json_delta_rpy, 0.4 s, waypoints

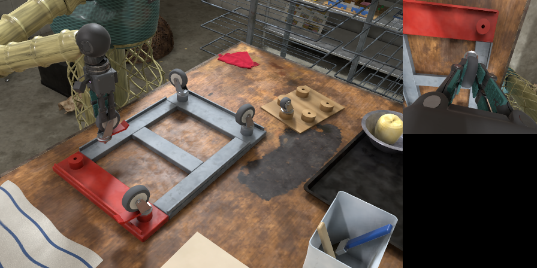R 465 -636 180, 0 1 -100, -93 37 0, 22. Base. Camera 1150 -1323 876, -36 69 -63, 87 49 4

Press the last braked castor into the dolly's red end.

{"arm": {"position": {"x": -26.0, "y": -59.4, "z": -2.8}, "rotation": {"roll": -0.3, "pitch": 0.4, "yaw": 0.0}, "grip": 0.00}}
